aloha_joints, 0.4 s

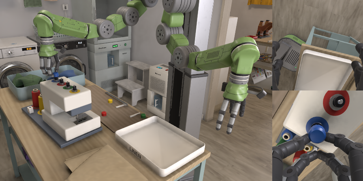R joints -19 53 6 48 128 136 87, 653 -3 1042, 1 -1 -100, 49 87 0, 17, tips 18 -17 145, 18 17 146, -18 4 146, -18 -5 146. L joints 95 -20 72 62 118 150 -124, 47 587 997, 0 0 -100, 84 55 0, 126, tips 18 74 147, 18 -74 147, -18 -74 147, -18 74 147. Torso joints 809. Base. Camera 619 1169 1422, -31 -87 -39, -94 33 1
[1.665, -0.355, 1.257, 1.079, 2.065, 2.619, -2.163, 1.00, 0.018, 0.074, 0.147, 0.018, -0.074, 0.147, -0.018, -0.074, 0.147, -0.018, 0.074, 0.147, -0.332, 0.923, 0.109, 0.843, 2.241, 2.369, 1.526, 0.14, 0.018, -0.017, 0.145, 0.018, 0.017, 0.146, -0.018, 0.004, 0.146, -0.018, -0.005, 0.146, 0.809, 0.000, 0.000, 0.000]

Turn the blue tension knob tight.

[1.664, -0.355, 1.256, 1.080, 2.065, 2.618, -2.162, 1.00, 0.018, 0.074, 0.147, 0.018, -0.074, 0.147, -0.018, -0.074, 0.147, -0.018, 0.074, 0.147, -0.334, 0.923, 0.112, 0.840, 2.237, 2.381, 1.521, 0.15, 0.017, -0.018, 0.145, 0.018, 0.018, 0.146, -0.018, 0.006, 0.146, -0.018, -0.007, 0.146, 0.809, 0.000, 0.000, 0.000]
